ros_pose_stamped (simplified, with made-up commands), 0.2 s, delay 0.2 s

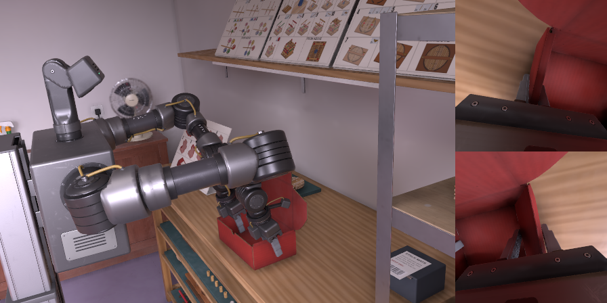R 551 -102 39, 32 9 -94, 9 -99 -6, 42. L 532 107 18, 29 2 -96, 9 -100 0, 9. Base. Camera 38 -1128 720, 34 89 -30, 92 -38 -9
right_pose: {position: {x: 0.5507, y: -0.1023, z: 0.0390}, orientation: {x: -0.984, y: -0.040, z: -0.167, w: 0.039}}
right_gripper: {position: 0.0416}
left_pose: {position: {x: 0.5321, y: 0.1072, z: 0.0181}, orientation: {x: -0.988, y: -0.045, z: -0.145, w: 0.006}}
left_gripper: {position: 0.0095}
base: {forward: 0.0000, left: 0.0000, turn_left: 0.000}

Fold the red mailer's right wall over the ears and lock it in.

right_pose: {position: {x: 0.5529, y: -0.1097, z: 0.0311}, orientation: {x: -0.985, y: -0.044, z: -0.165, w: 0.007}}
right_gripper: {position: 0.0207}
left_pose: {position: {x: 0.5361, y: 0.1078, z: 0.0093}, orientation: {x: -0.985, y: -0.046, z: -0.165, w: 0.008}}
left_gripper: {position: 0.0081}
base: {forward: -0.0001, left: 0.0000, turn_left: 0.000}
